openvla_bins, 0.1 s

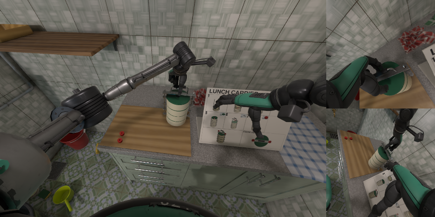R 249 44 415, 0 71 71, -57 -58 58, 96, tips 15 -33 109, 21 126 110, 3 127 111, -13 127 108, -30 122 87. L 80 -96 593, -2 76 65, 0 65 -76, 50, tips 15 -14 125, 24 -79 126, 6 -79 125, -10 -40 66, -21 -39 60. Base. Head 8 45. Camera 1507, 0 -71 -71

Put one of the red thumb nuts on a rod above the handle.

128 128 128 128 128 128 255 128 128 128 128 128 128 128 128 128 128 128 128 128 128 128 128 123 123 128 128 128 132 128 128 128 128 128 128 128 128 128 128 128 128 128 128 128 128 128 128 128 128
